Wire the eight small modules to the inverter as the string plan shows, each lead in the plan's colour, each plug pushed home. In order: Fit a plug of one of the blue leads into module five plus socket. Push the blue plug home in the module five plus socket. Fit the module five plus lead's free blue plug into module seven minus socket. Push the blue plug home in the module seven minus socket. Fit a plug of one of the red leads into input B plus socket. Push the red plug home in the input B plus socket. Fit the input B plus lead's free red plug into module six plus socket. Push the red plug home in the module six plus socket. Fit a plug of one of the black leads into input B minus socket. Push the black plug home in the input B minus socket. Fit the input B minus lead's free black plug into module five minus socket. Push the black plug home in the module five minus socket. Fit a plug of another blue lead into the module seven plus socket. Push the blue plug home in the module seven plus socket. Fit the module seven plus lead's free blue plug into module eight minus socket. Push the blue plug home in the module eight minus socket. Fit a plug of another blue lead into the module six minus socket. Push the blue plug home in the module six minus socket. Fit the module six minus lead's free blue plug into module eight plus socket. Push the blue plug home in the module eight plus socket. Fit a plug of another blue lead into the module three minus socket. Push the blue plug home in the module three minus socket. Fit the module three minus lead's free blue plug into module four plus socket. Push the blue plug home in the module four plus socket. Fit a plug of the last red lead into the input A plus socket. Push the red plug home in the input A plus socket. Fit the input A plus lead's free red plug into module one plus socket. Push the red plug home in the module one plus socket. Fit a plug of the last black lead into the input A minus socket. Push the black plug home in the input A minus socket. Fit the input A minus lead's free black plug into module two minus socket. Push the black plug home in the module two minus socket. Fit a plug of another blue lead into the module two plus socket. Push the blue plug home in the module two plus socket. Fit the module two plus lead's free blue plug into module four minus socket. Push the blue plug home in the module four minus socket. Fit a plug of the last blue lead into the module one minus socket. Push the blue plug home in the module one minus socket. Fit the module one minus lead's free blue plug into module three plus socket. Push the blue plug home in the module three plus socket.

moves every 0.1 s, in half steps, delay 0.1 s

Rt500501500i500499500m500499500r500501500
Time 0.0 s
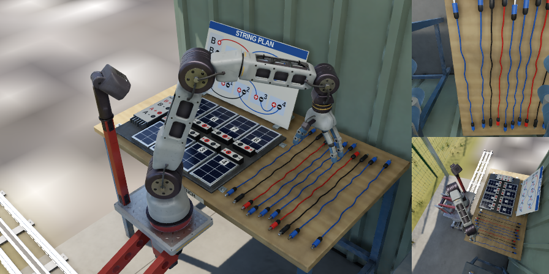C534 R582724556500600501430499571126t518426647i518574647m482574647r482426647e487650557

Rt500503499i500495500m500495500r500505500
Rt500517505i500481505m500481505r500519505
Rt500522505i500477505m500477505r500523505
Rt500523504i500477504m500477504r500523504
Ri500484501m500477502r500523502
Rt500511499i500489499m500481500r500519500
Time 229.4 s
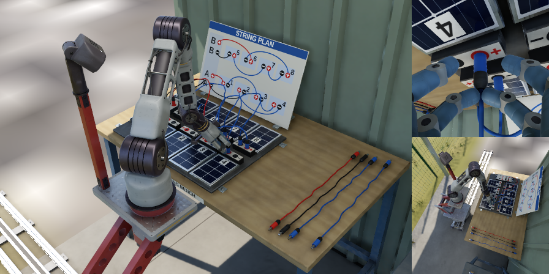C534 R505789651554582520465500594043t518471647i518530647m482508641r482492642e465645620

hold
Rm500506500r500494500
Rm500510499r500490499
Rm500509498r500491498
Rm500515502r500485502
Rm500509505r500491505
Rm500504504r500496504
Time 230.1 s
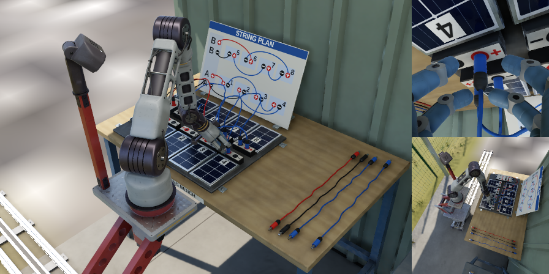C534 R505789651554582520465500594043t518471647i518530647m482518640r482482641e465645620

Rm500500504r500499504
Rm500499502r500501502
hold
hold
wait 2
R485482494
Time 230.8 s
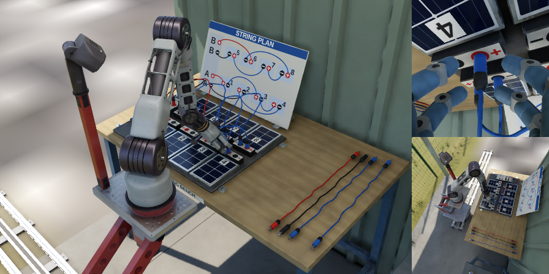C534 R505789651554582520465500594043t518471647i518530647m482523646r482477647e465645620

R471462486499498502500
R467446474500496506500
R476442464502496512500
R488442454504496517500
R501446451503496519500
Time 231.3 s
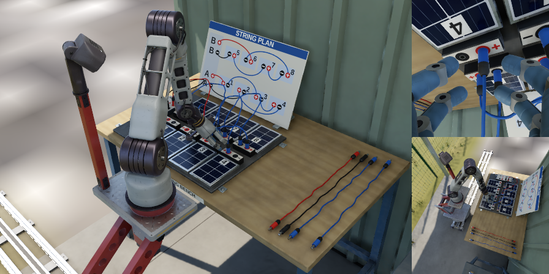C534 R500780646550584521463498593043t518471647i518530647m482523646r482477647e461635610

R515446437503496525500
R525442422503496529500
R538450412501498530500
R547466411499500530500
R555488412494502530500
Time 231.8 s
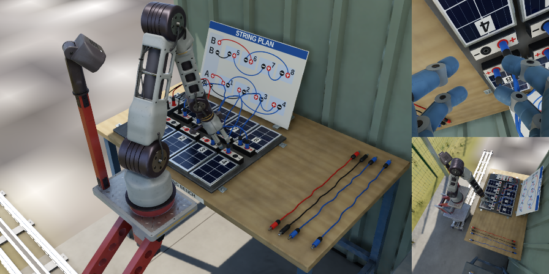C534 R503766629530592526462487592043t518471647i518530647m482523646r482477647e464621582

R564506412492502531500
R574522414486500535500
R579530411484496539500
R584536411482490540500
R586536412480486539500
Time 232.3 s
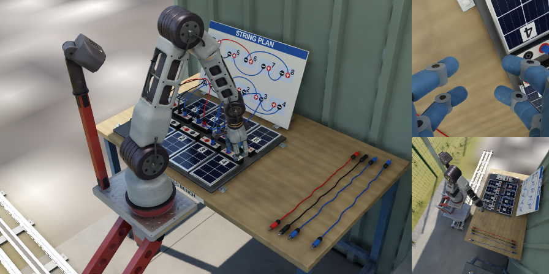C534 R519767607500598518466483593043t518471647i518530647m482523646r482477647e480622571

R587536414477482536500
R586536416475478535500
R585536418473474534500
R586538421470472535500
R583538424467472534500
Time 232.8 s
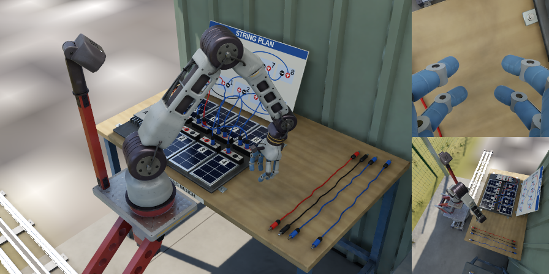C534 R540776584467594497456488589043t518471647i518530647m482523646r482477647e509640569

R579544428463472532500
R564552440461472532500
R547562452461474532500
R527562470467476528500
R513556484471480523500
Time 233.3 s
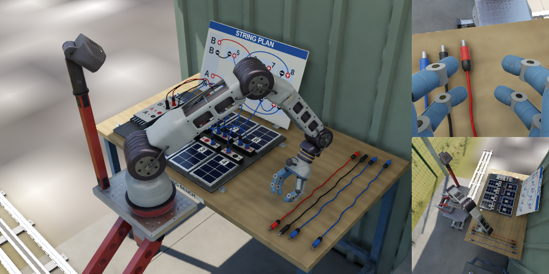C534 R557788565446574460438497578043t518471647i518530647m482523646r482477647e531670572

R502542494478484517500
R499530497485488511500
R498514499493494506500
hold
hold
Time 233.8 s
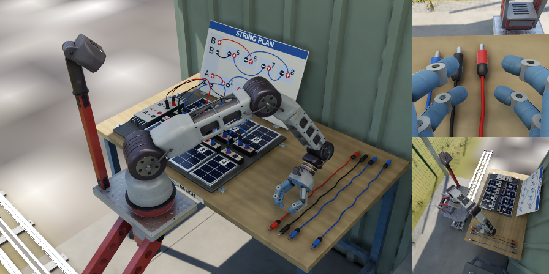C534 R559797562442557442429500570043t518471647i518530647m482523646r482477647e537688578

hold
R485508490500500496500
R470518477499498491500
R459522468501498487500
R459526468503500486500
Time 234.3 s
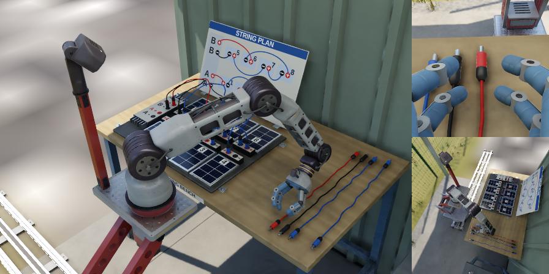C534 R556798559444559441429502570043t518471647i518530647m482523646r482477647e536686578

R466524473503500488500
R475522481501500492500
R487514495502500501500
R496508505502502512500
R503506510500502517500
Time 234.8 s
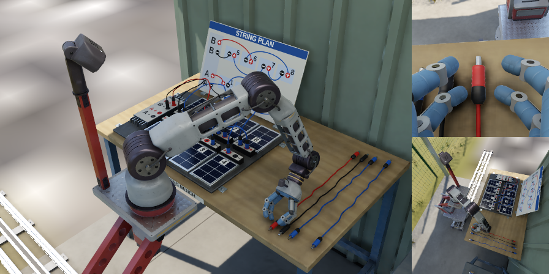C534 R548804554449564442429507570043t518471647i518530647m482523646r482477647e536682576

R503506508498500516500
hold
R499502502498500504500
hold
hold
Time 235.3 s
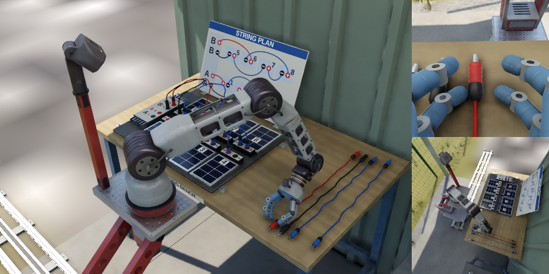C534 R549805555442558442429500570043t518471647i518530647m482523646r482477647e537688577

hold
R500498500
R499498497
hold
hold
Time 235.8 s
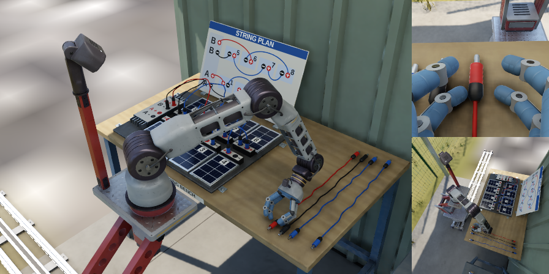C534 R548805555442557442429500570043t518471647i518530647m482523646r482477647e537688577

hold
Rm500487500r500515498
Rm500480493r500520493
Rm500480493r500520493
Rm500481491r500519491
Rm500481491r500519491
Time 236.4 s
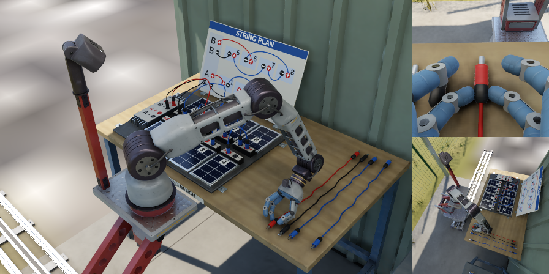C534 R548805555442557442429500570043t518471647i518530647m482515645r482486645e537688576

hold
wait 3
R497470501
R494438500499504497500
R479404498497512492500
R465386495492520488500
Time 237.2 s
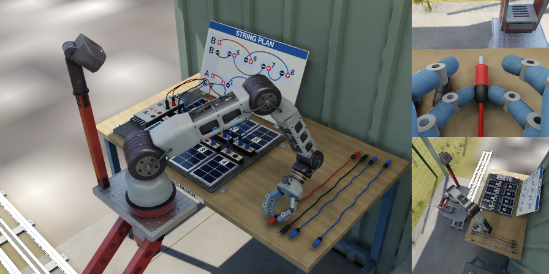C534 R548799555442558442430501571043t518471647i518530647m482515645r482487645e536682576

R453370494489526485500
R450368495490528483500
R448368494491530479500
R448368494492532477500
R448368494493532475500
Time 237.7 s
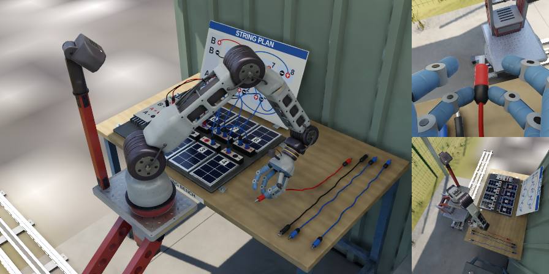C534 R537767554440563451448515584043t518471647i518530647m482515645r482487645e520652569

R448370496493532474500
R446370500495530470500
R446370504498530469500
R445370514501528466500
R445374523502524462500
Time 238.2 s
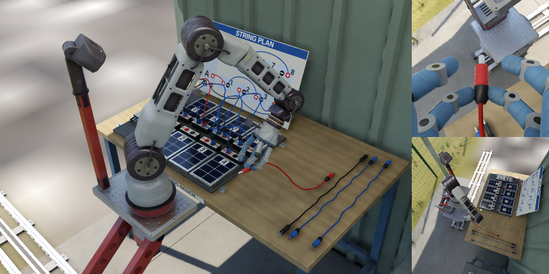C534 R524734554446576464478529593043t518471647i518530647m482515645r482487645e488624559

R444378536506520459500
R447384545508516460500
R455400551510510465500
R465418555511504472500
R476440548510502480500
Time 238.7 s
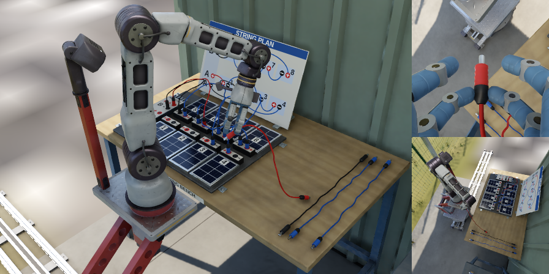C534 R511704564470592476504526596043t518471647i518530647m482515645r482487645e446612549

R483454543509502484500
R489464537507500488500
R489464537508500490500
R491466537508500490500
R491466537508500490500
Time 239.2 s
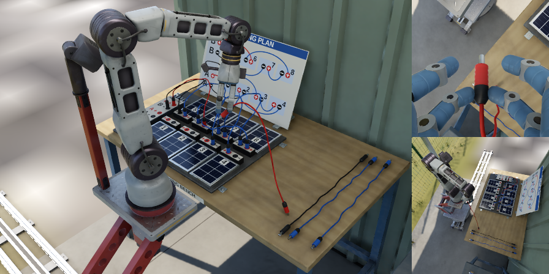C534 R506691575484597483508518598043t518471647i518530647m482515645r482487645e434612543

R491468537507498492500
R491468537507500492500
R490468539507500492500
R490468539509500493500
R490468539509498493500
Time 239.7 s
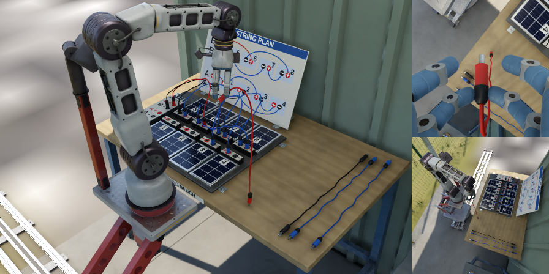C534 R504683585492599490509511599043t518471647i518530647m482515645r482487645e430612540

R489468539509498495500
R486472540508498497500
R483474541508498497500
R479476541508498497500
R479478541510496497500
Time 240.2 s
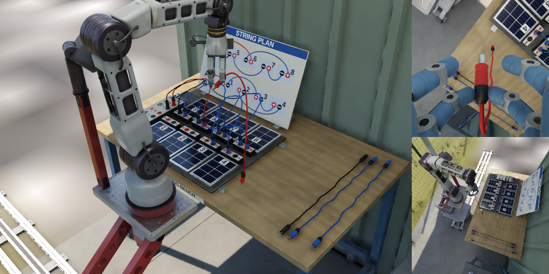C534 R501675596496600497507504600043t518471647i518530647m482515645r482487645e430612538

R474482543517490496500
R466482547526484495500
R450486553535476495500
R440492562543468496500
R428500566545464495500
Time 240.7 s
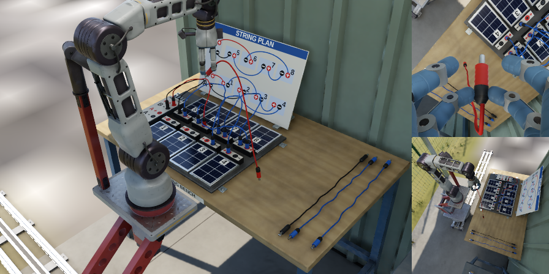C534 R493671608499599514496486599043t518471647i518530647m482515645r482487645e426613533

R426508565545464497500
R422512565542466498500
R422512565542466498500
R422514565539468499500
R423514566538470498500
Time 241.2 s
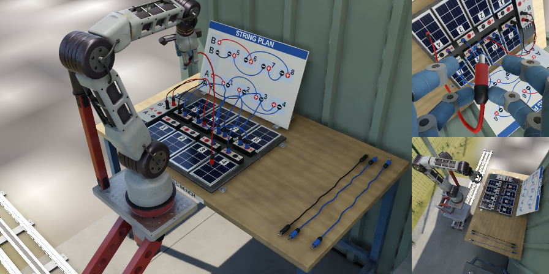C534 R473671626493587548467452581043t518471647i518530647m482515645r482487645e420617521

R425516569533472498500
R424520570530474499500
R429528573525478502500
R433534574521480502500
R436540578517482500500
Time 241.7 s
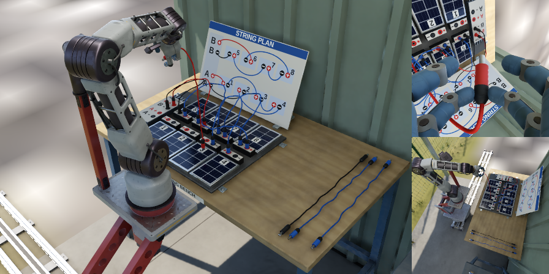C534 R454676644480571567451433556043t518471647i518530647m482515645r482487645e426616517

R438550578515486500500
R443564582512490496500
R447576587507494494500
R453588589502498490500
R459594585499502487500
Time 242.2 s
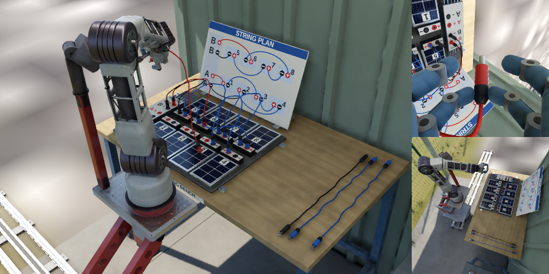C534 R438689665474564572444429543043t518471647i518530647m482515645r482487645e437612534

R466600583496504483500
R471604581496506479500
R471606581493506475500
R473602577492506473500
R478584569492506477500
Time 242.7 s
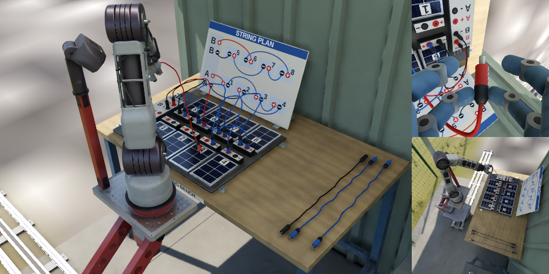C534 R430715686488570570435441548043t518471647i518530647m482515645r482487645e440613566

R483566553493506480500
R486556544492506482500
R486562550491506479500
R484580565488508476500
R480596580486510471500
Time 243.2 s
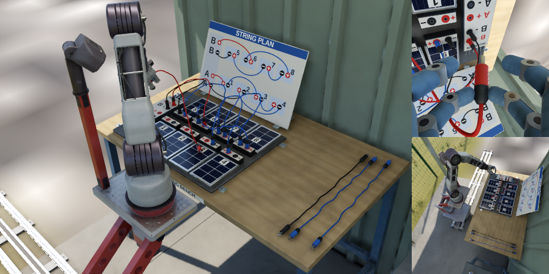C534 R426734700505576565428458555043t518471647i518530647m482515645r482487645e433621591

R482606588482514469500
R483606588482516469500
R487606590481516473500
R489600586483516478500
R492592579485516483500
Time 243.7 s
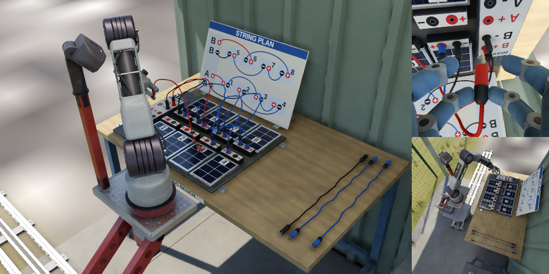C534 R422760721532580550428486568043t518471647i518530647m482515645r482487645e420645622

R495582565487514488500
R499574551490510494500
R503564536493506497500
R504552521
R504536510
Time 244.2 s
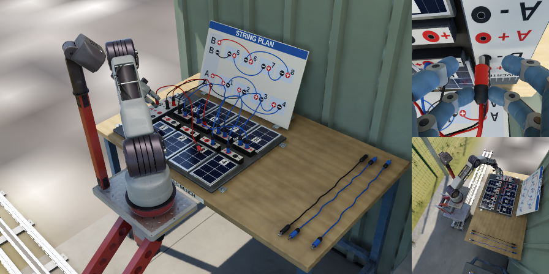C534 R422782735544582536435502576043t518471647i518530647m482515645r482487645e414673640

R502518505
hold
hold
R501500498
hold
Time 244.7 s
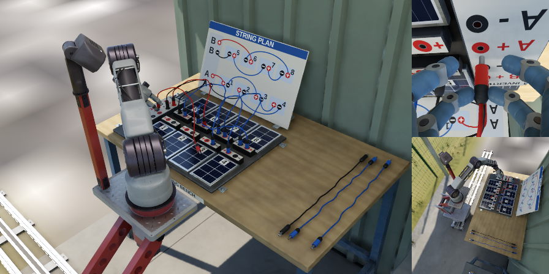C534 R422786737544582536435502576043t518471647i518530647m482515645r482487645e414677641

R501508498501502498500
R499516497500502496500
R499518497
R498510499
R500508500
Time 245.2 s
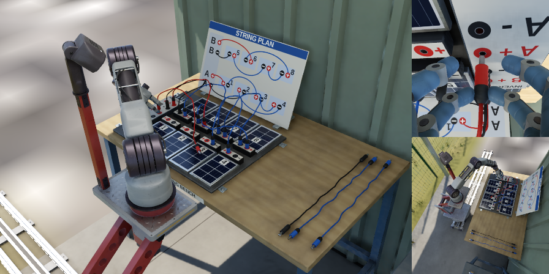C534 R422789736546581535436503577043t518471647i518530647m482515645r482487645e414679642

R500508500
R500508500
R500508500
hold
hold
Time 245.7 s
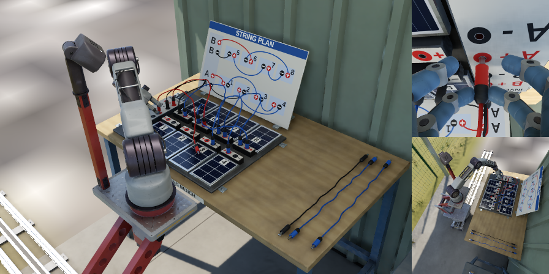C534 R422791736546581535436503577043t518471647i518530647m482515645r482487645e413681643

hold
hold
hold
hold
hold
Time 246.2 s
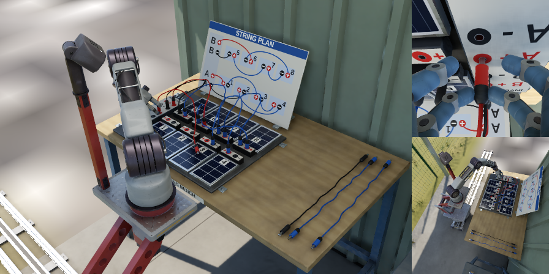C534 R422791736546581535436503577043t518471647i518530647m482515645r482487645e413681643

R500506500
R500512500
R500516500
R500516500
R502512501
hold
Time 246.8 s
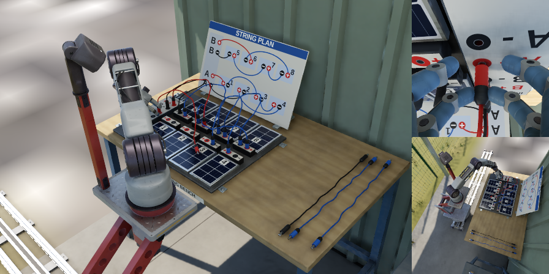C534 R422793736546581536436503577043t518471647i518530647m482514645r482487644e413682643

hold
hold
hold
hold
Rm500490496r500510496
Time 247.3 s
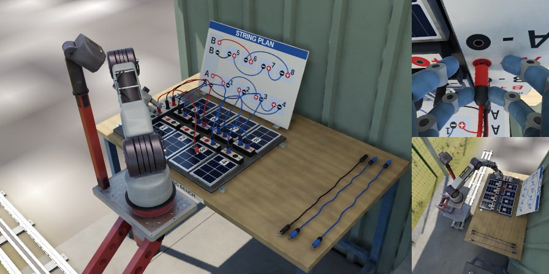C534 R422793736546581536436503577043t518471647i518530647m482514645r482487644e413682643

Rm500511500r500489500
Rm500510499r500491498
Rm500510498r500491498
R500500500m500507500r500492500
Rm500501502r500497503
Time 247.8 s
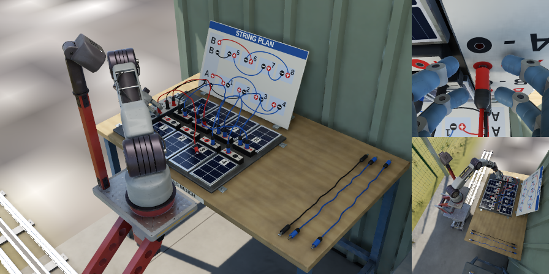C534 R422794736546581535436503577043t518471647i518530647m482524643r482478642e413683643

Rm500499503r500499504
Rr500502503
Rm500498501
hold
hold
R501476503501500503500
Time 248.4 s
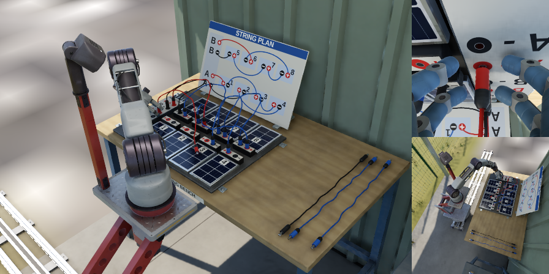C534 R422794736546581535436503577043t518471647i518530647m482524646r482477647e413683643

R500458504504500506500
R501462503
hold
hold
hold
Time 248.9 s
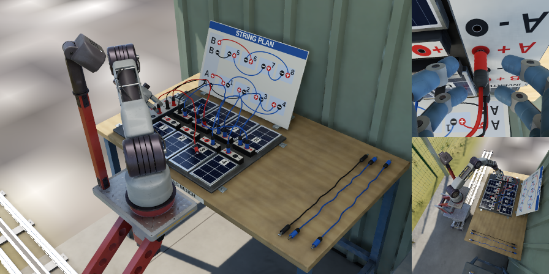C534 R422788737544582537436500577043t518471647i518530647m482523646r482477647e414678642

R497500501
R496500500
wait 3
Rm500488500r500513499
Rm500480493r500520493
Rm500480493r500520493
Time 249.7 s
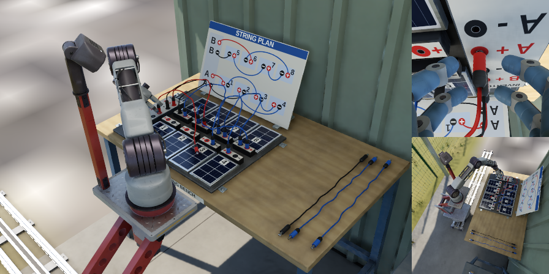C534 R422788737544582537436500577043t518471647i518530647m482522646r482479647e414678642

Rm500481491r500519491
Rm500482490r500518490
Rr500518490
Rm500482490r500518490
hold
Rm500482490r500518490
hold
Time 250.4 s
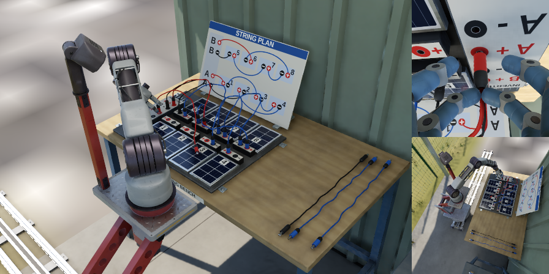C534 R422788737544582537436500577043t518471647i518530647m482508642r482493642e414678642

hold
R502508501
R502516501
R504526502
R503532499
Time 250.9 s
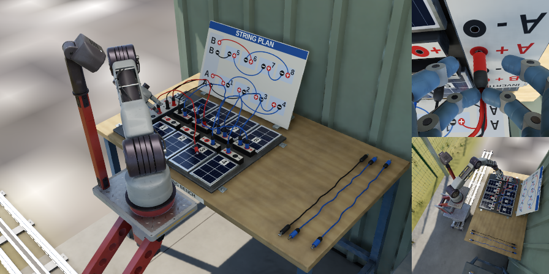C534 R422788737544582537436500577043t518471647i518530647m482509642r482492642e414679642

R503538499
R503540499r500519490
hold
R502530496
R502516496
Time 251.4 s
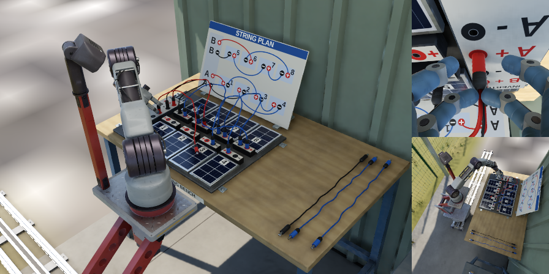C534 R422790738545581538436499577043t518471647i518530647m482508641r482490641e414681643

R500502496
R500498496
hold
hold
Rm500502500r500499500
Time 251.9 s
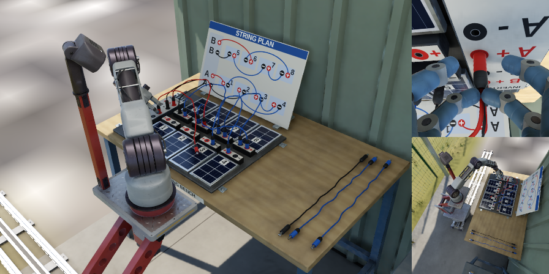C534 R422790737544582537436500577043t518471647i518530647m482508642r482492642e414679642

Rm500510499r500490499
Rm500509498r500491498
Rm500513501r500487501
Rm500510504r500489504
Rm500505504r500494504
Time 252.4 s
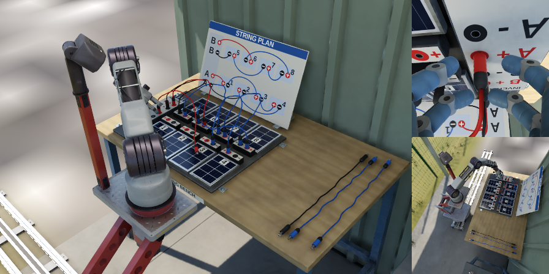C534 R422790737544582537436500577043t518471647i518530647m482517641r482484641e414679642

Rm500502504r500497504
Rr500500502
hold
hold
R487482488500498500500
R476464475500496500500
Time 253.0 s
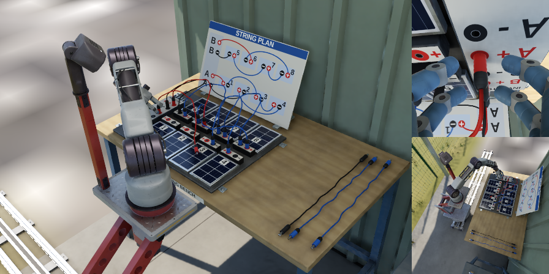C534 R422790737544582537436500577043t518471647i518530647m482523646r482477646e414679642

R468450461503488499500
R473452455503480499500
R481450445504468500500
R488452439505458504500
R492450430504450510500
